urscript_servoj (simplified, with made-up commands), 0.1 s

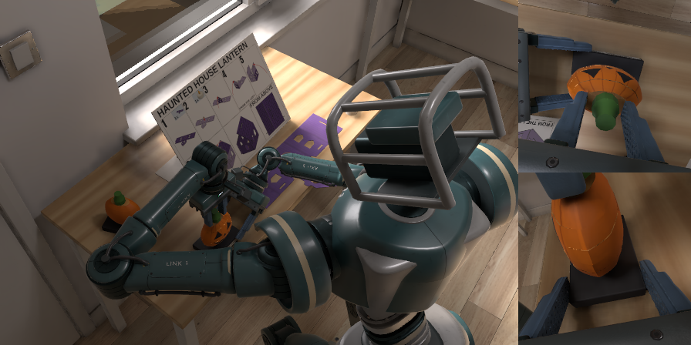R joints 44 -6 -58 67 -95 71 -68, 366 218 20, -39 74 -54, 89 47 0, 75. L joints 73 67 -71 129 -93 97 -94, 346 254 117, 0 0 -100, -41 91 0, 38. Torso joints 311. Base. Camera -356 464 1139, 59 -27 -76, -42 -91 1
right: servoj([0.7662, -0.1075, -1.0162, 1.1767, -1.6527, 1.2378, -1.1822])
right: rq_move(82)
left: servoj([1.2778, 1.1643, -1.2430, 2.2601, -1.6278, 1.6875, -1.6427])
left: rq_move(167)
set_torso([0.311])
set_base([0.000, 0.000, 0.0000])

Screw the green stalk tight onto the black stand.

right: servoj([0.7670, -0.1084, -1.0165, 1.1751, -1.6521, 1.2389, -1.1796])
right: rq_move(105)
left: servoj([1.2625, 1.1644, -1.2224, 2.2657, -1.6339, 1.6933, -1.1346])
